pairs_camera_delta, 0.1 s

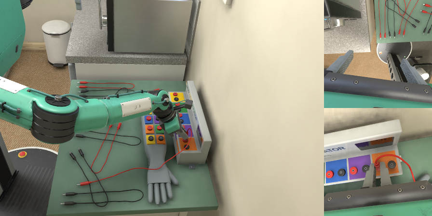R 84 99 1127, 51 59 63, 11 68 -73, 11. L -318 -436 1212, -10 74 67, -12 66 -74, 110. Camera 931, 10 -74 -67

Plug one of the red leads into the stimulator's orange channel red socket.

R: position x=-1 y=+2 z=+2 rotation rx=+0.0 ry=-0.1 rz=+0.1 grip=-11 | L: position x=+0 y=+0 z=+0 rotation rx=+0.1 ry=+0.1 rz=-0.1
